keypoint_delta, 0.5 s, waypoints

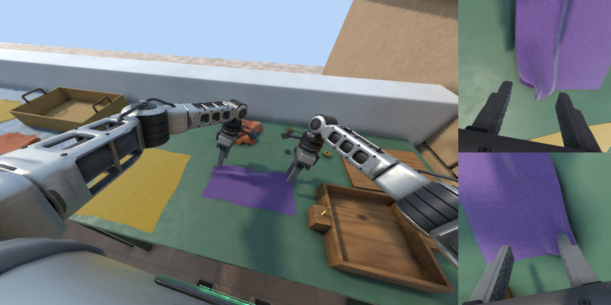R 233 486 325, -25 94 -24, 32 31 89, 50. L -25 485 402, -24 93 -26, -32 -33 -89, 50. Base. Head 14 48. Camera 546, 0 74 67, 100 0 0

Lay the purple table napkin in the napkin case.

R414491412474521595547498543 L552492466480518562553501508 B500500500
